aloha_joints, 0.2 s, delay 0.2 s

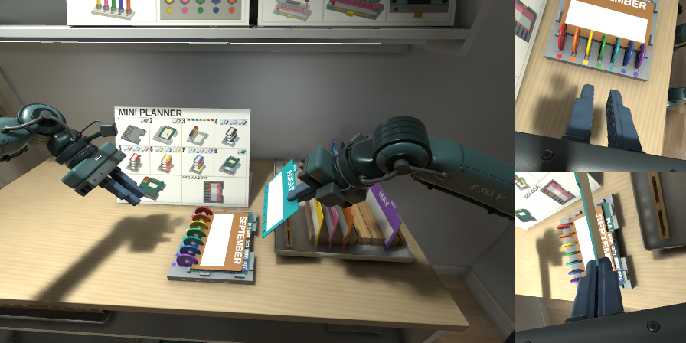R joints 70 58 -61 128 -104 68 85, 442 -120 194, 43 49 -76, -14 -80 -59, 1. L joints 98 52 -101 79 -49 76 -77, 516 221 162, -8 -58 -81, -99 14 -1, 15. Torso joints 346. Base. Head -6 35. Camera 117 -9 491, 81 -9 -57, -11 -99 0
[1.713, 0.904, -1.765, 1.385, -0.859, 1.322, -1.348, 0.13, 1.228, 1.004, -1.063, 2.236, -1.821, 1.180, 1.484, 0.01, 0.346, 0.000, 0.000, 0.000, -0.105, 0.612]

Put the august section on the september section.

[1.715, 0.904, -1.764, 1.385, -0.859, 1.323, -1.346, 0.13, 0.839, 0.896, -1.105, 2.230, -2.277, 0.631, 1.700, 0.00, 0.346, 0.000, 0.000, 0.001, -0.103, 0.612]
